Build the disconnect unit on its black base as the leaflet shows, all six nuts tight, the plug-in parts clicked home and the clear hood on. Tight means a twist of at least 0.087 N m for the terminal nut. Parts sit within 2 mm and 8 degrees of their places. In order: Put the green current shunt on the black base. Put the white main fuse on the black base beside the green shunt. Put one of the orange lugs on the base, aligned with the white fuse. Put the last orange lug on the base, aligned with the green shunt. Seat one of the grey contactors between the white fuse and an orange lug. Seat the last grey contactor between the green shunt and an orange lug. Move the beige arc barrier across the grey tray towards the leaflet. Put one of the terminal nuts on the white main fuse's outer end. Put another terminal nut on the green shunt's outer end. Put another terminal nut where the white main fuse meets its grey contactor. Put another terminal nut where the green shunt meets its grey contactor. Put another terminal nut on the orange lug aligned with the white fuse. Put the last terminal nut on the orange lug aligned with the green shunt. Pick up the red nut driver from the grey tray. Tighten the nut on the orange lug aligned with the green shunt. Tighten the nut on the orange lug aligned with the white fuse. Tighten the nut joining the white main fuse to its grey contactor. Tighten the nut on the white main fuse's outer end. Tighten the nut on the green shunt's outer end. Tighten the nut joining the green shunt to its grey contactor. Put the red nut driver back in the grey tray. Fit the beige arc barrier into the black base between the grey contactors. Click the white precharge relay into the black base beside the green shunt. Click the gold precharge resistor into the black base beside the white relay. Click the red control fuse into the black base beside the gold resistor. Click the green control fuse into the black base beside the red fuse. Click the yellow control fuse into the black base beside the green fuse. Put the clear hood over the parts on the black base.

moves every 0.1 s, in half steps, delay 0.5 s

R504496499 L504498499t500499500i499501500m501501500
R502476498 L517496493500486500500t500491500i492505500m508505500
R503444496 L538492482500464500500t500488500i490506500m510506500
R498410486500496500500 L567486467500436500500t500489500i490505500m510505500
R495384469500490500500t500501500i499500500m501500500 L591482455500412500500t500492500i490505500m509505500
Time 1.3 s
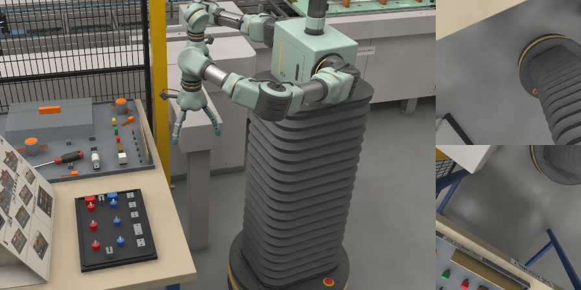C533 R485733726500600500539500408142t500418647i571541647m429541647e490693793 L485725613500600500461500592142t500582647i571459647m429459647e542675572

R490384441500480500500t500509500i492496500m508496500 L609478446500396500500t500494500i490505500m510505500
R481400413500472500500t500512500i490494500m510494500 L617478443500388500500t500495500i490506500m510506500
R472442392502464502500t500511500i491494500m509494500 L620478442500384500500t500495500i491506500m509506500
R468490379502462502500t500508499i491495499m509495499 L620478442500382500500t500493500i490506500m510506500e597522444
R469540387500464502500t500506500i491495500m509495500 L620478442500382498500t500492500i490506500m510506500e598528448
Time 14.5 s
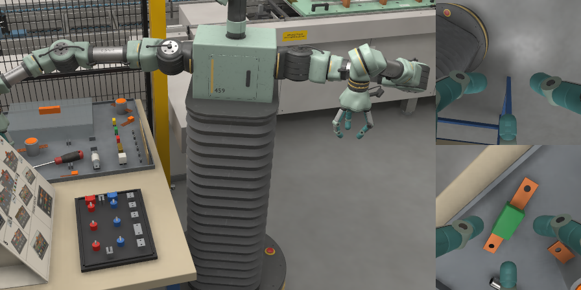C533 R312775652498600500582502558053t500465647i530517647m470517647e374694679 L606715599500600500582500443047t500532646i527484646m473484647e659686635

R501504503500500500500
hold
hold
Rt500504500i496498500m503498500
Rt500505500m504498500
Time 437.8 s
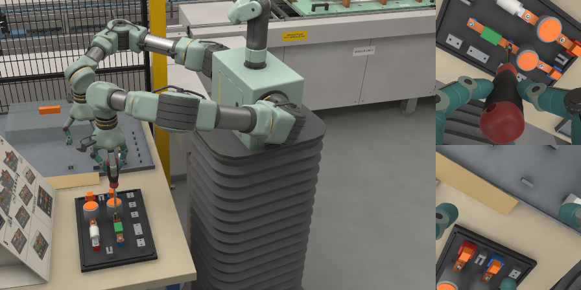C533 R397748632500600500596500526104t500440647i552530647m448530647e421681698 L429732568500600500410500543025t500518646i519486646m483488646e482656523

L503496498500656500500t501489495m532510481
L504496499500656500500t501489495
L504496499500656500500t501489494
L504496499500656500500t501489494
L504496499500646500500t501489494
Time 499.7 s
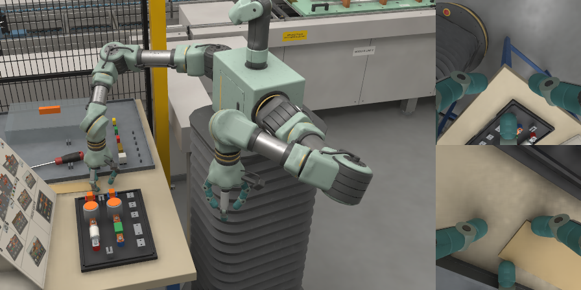C533 R406786622500600500404500473048t500469646i529516646m471515646e417698685 L510716507500600500492500400044t500530646i526485646m474485647e574673482

R536504510
R544504511
R549504513
R552504513
R553504515
R551504514
R548504514
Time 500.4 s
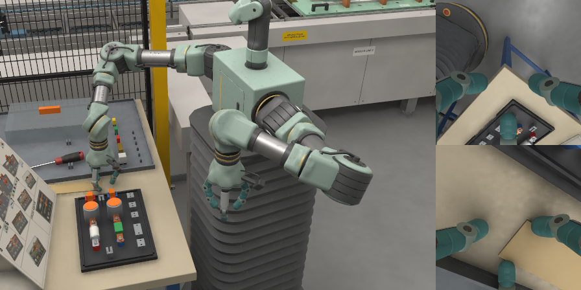C533 R409787622499600500404499473048t500470646i529516646m471515646e417698687 L510716507500600500492500400044t500530646i526485646m474485647e574673483

R537504512
hold
hold
hold
hold
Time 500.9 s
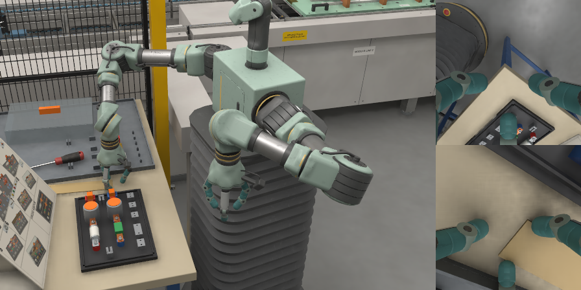C533 R418787624499600499404499473048t500471646i529516646m471515646e418698689 L510716507500600500492500400044t500530646i526485646m474485647e574673482

R508504504
R514504507
R524504508
R537504512
R545504513
R553504515
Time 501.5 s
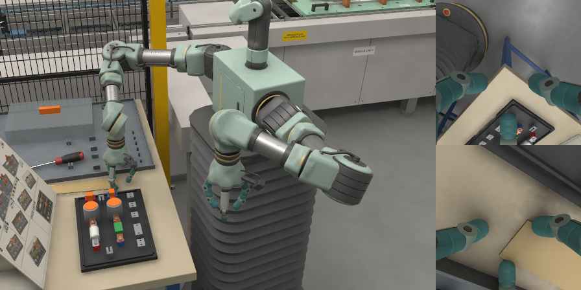C533 R421787625499600499404499473048t500471646i529516646m471515646e418699689 L510716507500600500492500400044t500530646i526485646m474485647e574673482

R558504514
R561504515
R561504515
R561504515501498497500
R558504511
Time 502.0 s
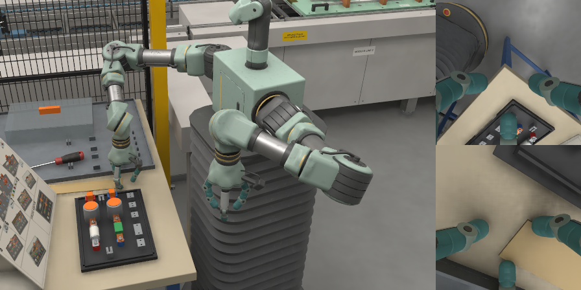C533 R427787626499600499404499473048t500471646i529516646m471515646e418699690 L510716507500600500492500400044t500530646i526485646m474485647e574673482

R557504510502496499500
R553504510502496499500
R548504511500494500500
R537504512
R526504509
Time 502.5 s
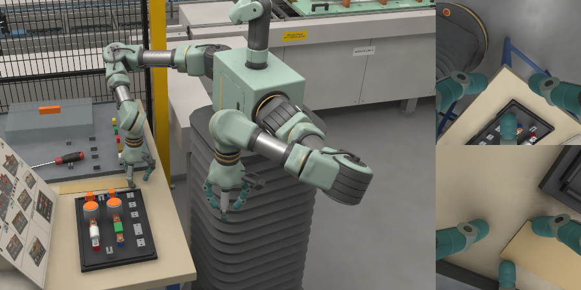C533 R438787628499600499404499472048t500471646i529516646m471515646e418701690 L510716507500600500492500400044t500530646i526485646m474485647e574673482

hold
hold
hold
hold
R503504508t500501500i494497499m506498499
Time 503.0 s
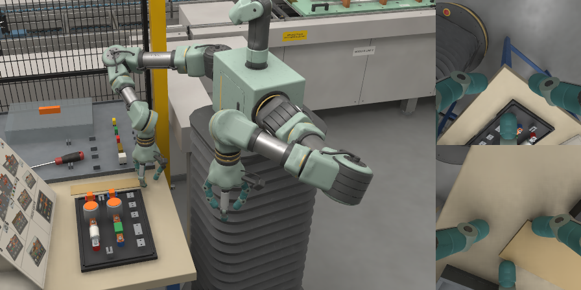C533 R446787629499600499405499470047t500471645i529516646m471515646e418702688 L510716507500600500492500400044t500530646i526485646m474485647e574673482

R502504511t500503499i491495498m509496498
Rt500504499i490495498m510496498
Rt500503499m509496498
Rt500498501i493498499m505499499
Rt500492502i498502500m500503500
Rt500488502i502504501m496505501
Rt500490501i503505501m495505501
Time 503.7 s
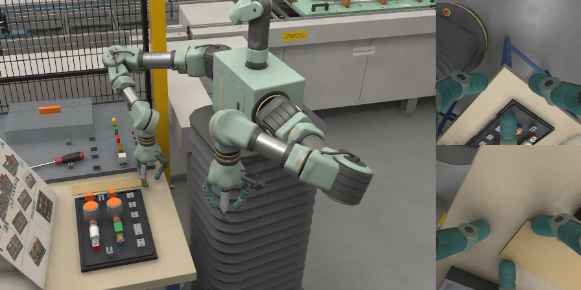C533 R447787630499600499405499470045t500474645i530515646m472514646e418703689 L510716507500600500492500400044t500530646i526485646m474485647e574673482

Rt500490501m494505501
Ri503505501m494504501
Rt500494501i503504501m495504501
R499502503i503504501m495504501
R499486503t500496501i503504501
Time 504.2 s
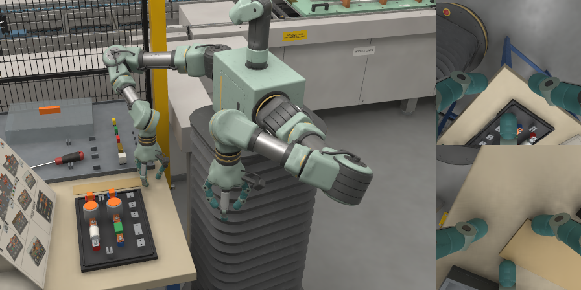C533 R447787630499600499405499469050t500468646i530516646m471516646e418703689 L510716507500600500492500400044t500530646i526485646m474485647e574673482

R497466502i503504501m496503501
R484450498501502497500t500499500i500501500m499500500
R469444494t500506499i493495498m507495499
R443448487501506494500t500504500i499498500m503498500
R426454483501506494500t500504499i497497499m504498499
R412458480503508493500t500499500i503501500m499501500
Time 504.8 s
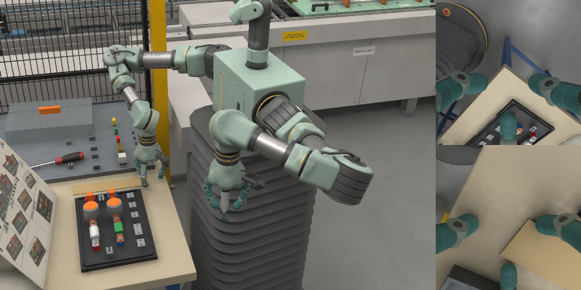C533 R447786630499600500405499470065t500459647i533521647m465521647e418702689 L510716507500600500492500400044t500530646i526485646m474485647e574673482

R411460478503508493500t500499500
R420466481503506493500t500499500
R437470485501506494500m499500500
R460480491
hold
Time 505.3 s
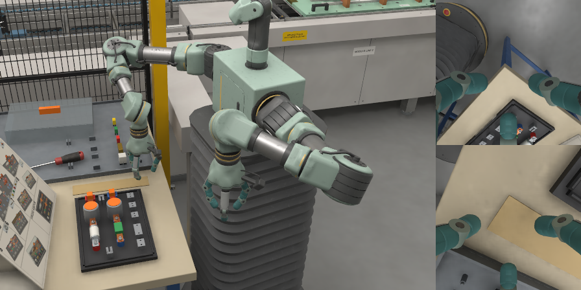C533 R438776628502600500404502472057t500463646i531518646m469518646e418693692 L510715507500600500492500400044t500530646i526485646m474485647e574673483

hold
R499498503
hold
hold
hold
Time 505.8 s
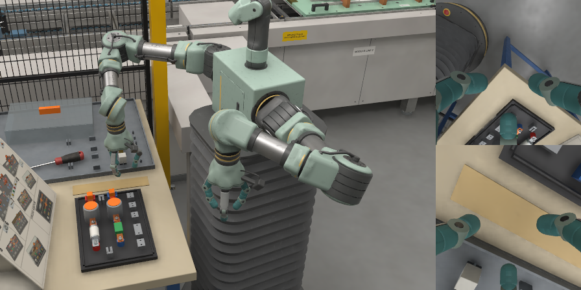C533 R424771625506600502403507476060t500462646i533519646m467519646e418689690 L510716507500600500492500400044t500530646i526485646m474485647e574673483

hold
Rt500494502i505503502m494503502
Rt500482504i513507503m483510504
Rt500466502i528516502m470517502
Rt500467499i529517499m469518498
Rt500476497i522512498m480511497
Rt500488498i513507498m488507497
Ri507504498
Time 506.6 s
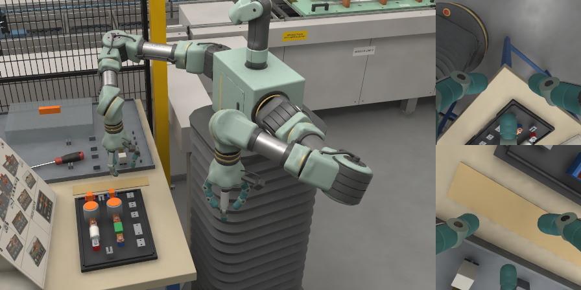C533 R424771625506600502403506476073t500455649i538522648m461522649e418689690 L510716507500600500492500400044t500530646i526485646m474485647e574673483

Rt500497499
Rt500503499i498499499m503499499
Rt500512499i490494500m511494500
Rt500512500i490494500
Rt500510500i490494500m510494500
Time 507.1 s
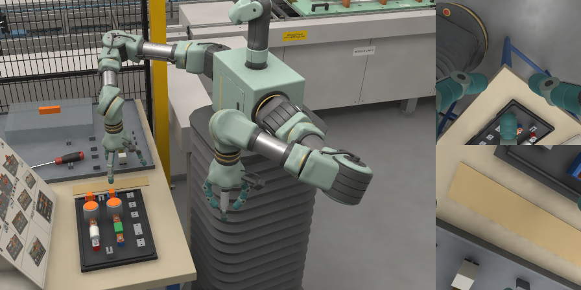C533 R424771625506600502403506476142t500419647i569540647m430541647e418689690 L510716507500600500492500400044t500530646i526485646m474485647e574673482

Rt500507500i491495500m509494500
Ri490495500m510494500
Rt500505500i490494500m510494500
Rt500506500i490494500m510495500
Rt500507500i490494500m510494500
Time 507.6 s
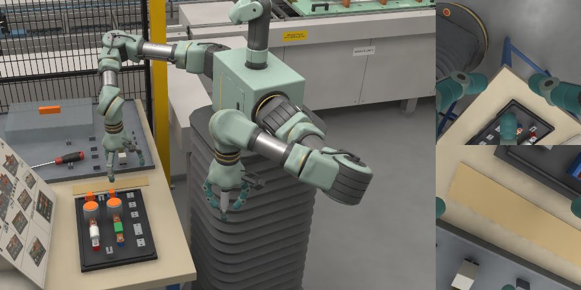C533 R424771625506600502403506476122t500431647i559534647m440535647e418689690 L510716507500600500492500400044t500530646i526485646m474485647e574673482

Rt500508500i490494500m510494500
Rt500509500i490494496m510494496
Rt500509499i496498499m504498499
Rt500509500i496498496m504498496
Rt500510496
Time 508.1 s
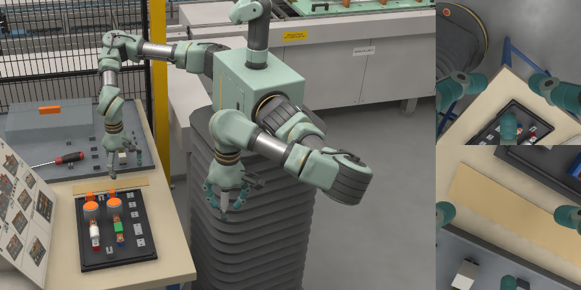C533 R424771625506600502403506476093t500441647i545526647m455526647e418689690 L510716507500600500492500400044t500530646i526485646m474485647e574673483

Rt500502500i496497498m505497498
Rt500501501i500500499m501500499
R501500502t500502500i499499500m501499500
R503522501t500508498i495498499m504498499
R504548499t500503498i500501500m499500500
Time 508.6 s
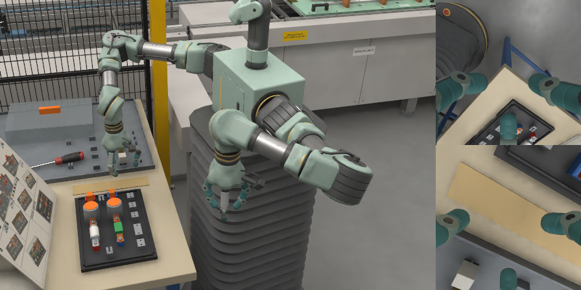C533 R424771625506600502403506476068t500455646i535520643m465520643e418689690 L510716507500600500492500400044t500530646i526485646m474485647e574673483

R506570501499498503500t500502500i497498498m503498498
R504578499t500499498i503501500m497501500
R504570499t500501500i500499500m501500500
R503556501t500504499i496498499m504498499
R503542501t500500498i502501500m498501500
R502532503t500499498
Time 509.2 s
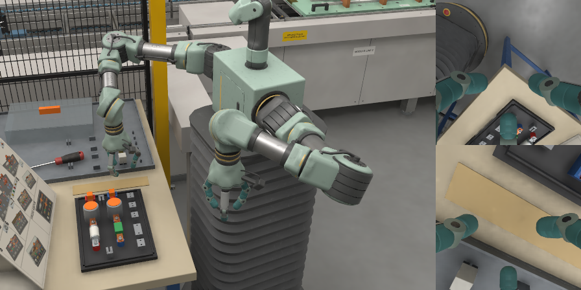C533 R424775624506600502403506476060t500460644i532519642m468519642e417693689 L510716507500600500492500400044t500530646i526485646m474485647e574673483

R502522503
Rt500500499i499500496m501500496
Rt500506496i493496492m507496492
Rt500508493i497498494m504498494
Rt500504495i501500500m503498495
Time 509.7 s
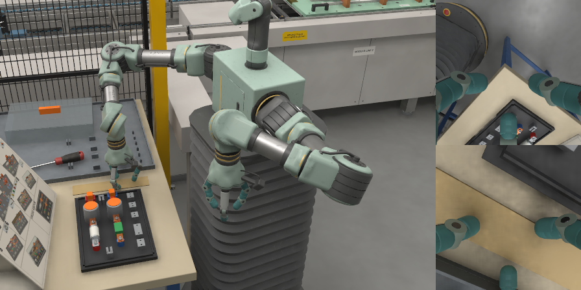C533 R424787624505600501403505475058t500462642i531518641m468518641e417700687 L510716507500600500492500400044t500530646i526485646m474485647e574673482

Rm500501501
Rt500499499
Rt500501499
Rt500503499
Rt500504499m500501501
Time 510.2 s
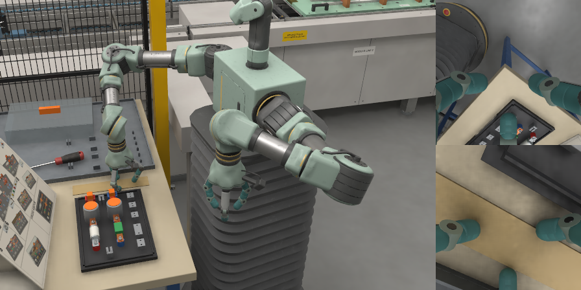C533 R425789624506600502403506475053t500467635i532517635m469516635e417701687 L510716507500600500492500400044t500530646i526485646m474485647e574673482

Rt500500501i496500499m504499499
Rt500501501i493498498m507497498
Rt500502500i490496497m510495497
Rt500503499m510496497
Ri490497497
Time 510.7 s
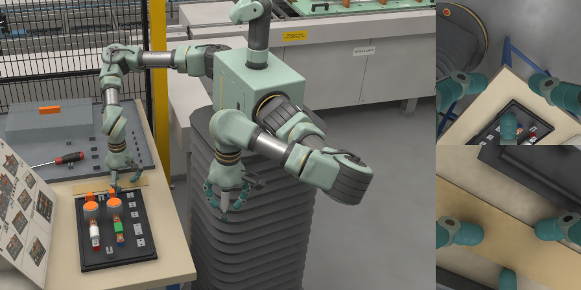C533 R425789624505600501403505475052t500469633i531516636m469517636e417701687 L510716507500600500492500400044t500530646i526485647m474485647e574673482

Rm510497497
hold
hold
R505494504
R505486504
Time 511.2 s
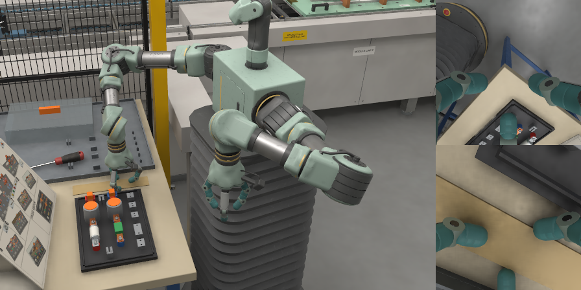C533 R424789624504600501403504475048t500472633i531514636m469515635e417701687 L510716507500600500492500400044t500530646i526485646m474485647e574673482

R504478502
R501472502
R501466502
R501464502
R501458502
R501458502
R501466502
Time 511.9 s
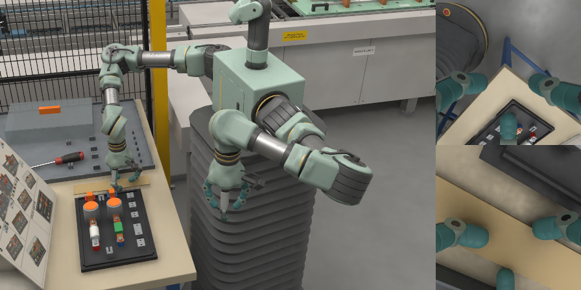C533 R425788624505600501403505475048t500472633i531514636m469514636e417699687 L510716507500600500492500400044t500530646i526485646m474485647e574673482

hold
hold
hold
hold
R501468502 L483494518500522500500t500495500i496503500m505503500
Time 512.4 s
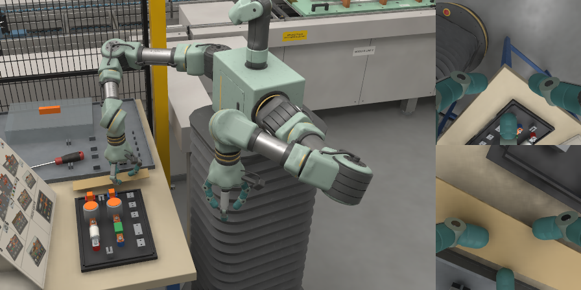C533 R425781624505600501403505475048t500472633i531514636m469514636e417695689 L510716507500600500492500400044t500530646i526485647m474485647e574673483

R503438498496500498500 L464490536500546500500
R517404482481498493500 L438486558500576500500t500495500i496503500m505503500
R532390462463496484500 L420482575500596500500t500495500i496502500m505503500
R547390442447494478500 L408480586500608500500t500496500i496502500
R556398429436492473500 L404480591501614502500t500498499i496502499m504502498e373424523
R561408423431492472500 L404480591501616502500t500492496i488506495m512507494
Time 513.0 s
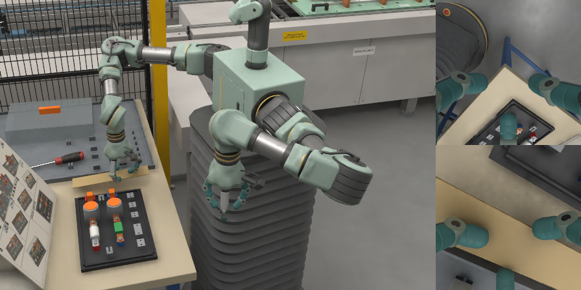C533 R425777624505600501403505475048t500472633i531514636m469514636e417692689 L509715508500600500488500401040t500528646i525486647m476486647e572671482

R565414420427494474500 L403480589501618502500t500498500i497502499m503502499
R565416418427494474500 L403480589501618502500t500494498i493504497m507504497
R565418418426496475500 L402480587501618502500t500492498i491505496m509505496
R564420416424496474500 L405480588501618502500t500503502i504498503m494497503
R564420416424496474500 L405480588501618502500i507496504m491495504
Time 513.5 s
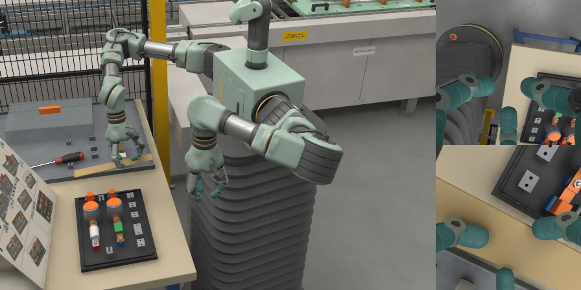C533 R431759615515597479405508471048t500472633i531514636m469514636e420690697 L494713520501600500435500424028t500522646i520489646m482490647e554659484

R566422415426496475500 L405480588501618502500e384468568
R566422415424496476500 L405482588501618502500
R567424414424498476500 L404484586501618502500t500501500
R566430415424500476500 L407488584501614502500
R562446420431502479500 L419500574501600502500
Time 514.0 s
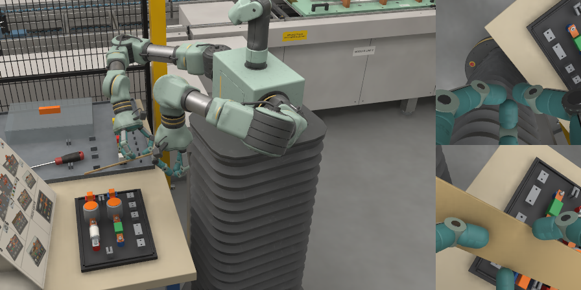C533 R445741596533568435408508462048t500472633i531514636m469514636e424702705 L473709539501600500400501502012t500516645i512493644m489494644e524647495

R554464430440502482500 L436510560501582502500
R538482453461502488500 L461512538501552502500
R523490473 L482508519501528502500
R512496489492500498500
R507496496497500499500
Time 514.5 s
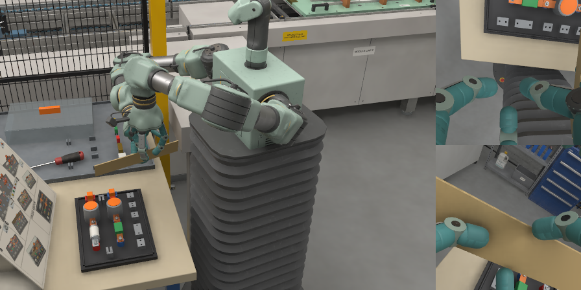C533 R457725579542522412410503457048t500472633i531514636m469514636e426721699 L454706556501600500431500573026t500521647i518490647m482490646e503643510

hold
hold
hold
hold
hold
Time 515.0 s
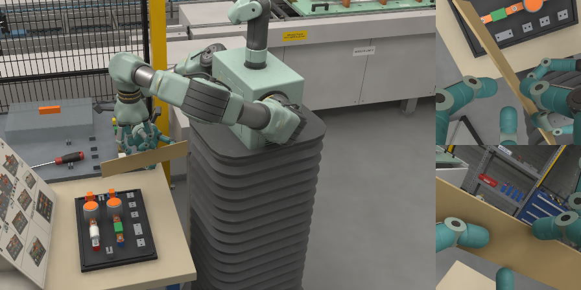C533 R463721571542500409409499458048t500472633i531514636m469514636e429733693 L447708562500600500456500590026t500521647i518490647m482490646e498644514

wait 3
L504518499497498499500
L506538498
L503496501500500500500
hold
hold
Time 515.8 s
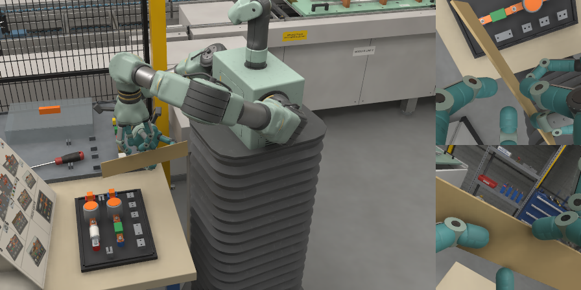C533 R463722571542499409409499458048t500472633i531514636m469514636e429734693 L447708562500600500456500590026t500521647i518490647m482490646e498644514

hold
hold
hold
hold
hold
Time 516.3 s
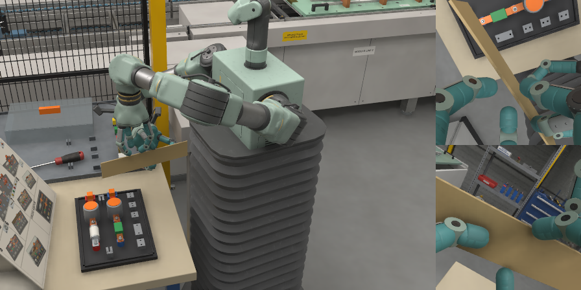C533 R462722571542499409409500458048t500472633i531514636m469514636e429734693 L446709562500600500456500590026t500521647i518490647m482490646e497644514

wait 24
L504502499
L503518498499500498500
L503538498
L502552499
L502554499497500499500
L502538499
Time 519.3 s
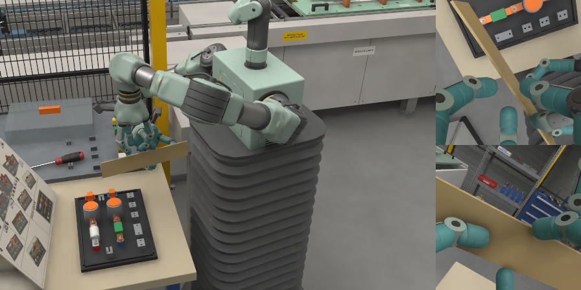C533 R463722571542499409409499458048t500472633i531514636m469514636e429733693 L447708562500600500456500590026t500521647i518490647m482490646e498644514

L504520499
hold
hold
hold
Lt500496500i496502500m504502500
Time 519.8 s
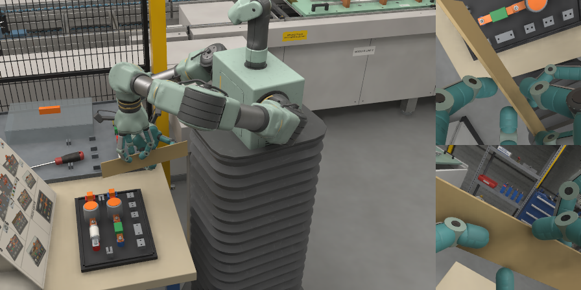C533 R463722571542499409409500458048t500472633i531514636m469514636e429734693 L446717562501600499456501590026t500521647i518490647m482490646e495648513

Lt500495500i495503500
Lt500495500m504502500
Lt500495500i495503500m504502500
Lt500495500i495503500m504502500
Lt500495500i495503500m504503500
